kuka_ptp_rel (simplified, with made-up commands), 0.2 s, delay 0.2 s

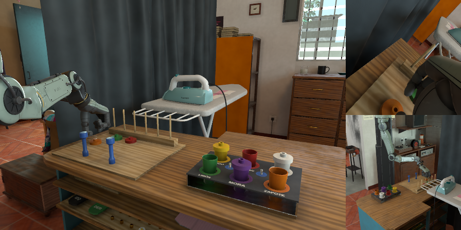R joints -63 10 87 -17 -61 27, 374 496 46, 3 2 -100, 77 63 3, 19, tips 22 30 129, 23 83 130, 8 53 89, -14 49 79. Torso joints 710. Base. Camera 251 -484 349, 42 87 -23, 90 -44 -1

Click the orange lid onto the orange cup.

PTP_REL {A1 -0.05, A2 0.03, A3 -0.83, A4 -0.17, A5 0.74, A6 0.32}
GRIP(14.5)
SET_thumb({thumb_x -0.1, thumb_y 4.3, thumb_z 0.0})
SET_index({index_x 0.1, index_y -4.4, index_z -0.5})
